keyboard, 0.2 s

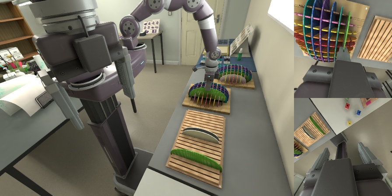R -94 137 190, 0 100 0, -75 0 -66, 94. L 321 488 724, 0 100 0, -45 0 -89, 2. Base. Camera 613, -8 58 81, 99 13 0

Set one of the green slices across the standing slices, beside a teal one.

R> d1 L> d1 f7 x2
